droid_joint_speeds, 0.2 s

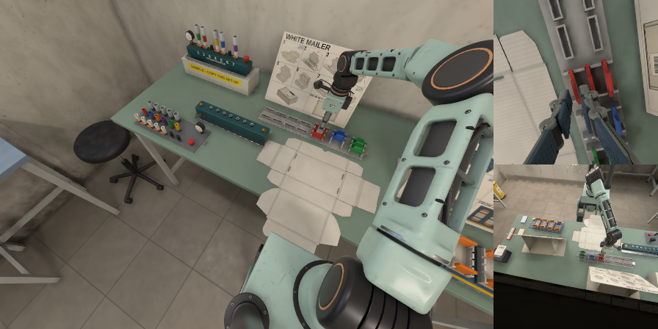R joints 5 59 35 72 -36 60 -54, 621 156 79, -1 -1 -100, 100 0 -1, 15. Torso joints 401. Base. Camera -21 168 702, 45 25 -86, 48 -88 0

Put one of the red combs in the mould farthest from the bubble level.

[0.00, 0.02, -0.01, 0.02, -0.01, -0.03, 0.01, 0.89, 0.000, 0.000, 0.000, 0.00]
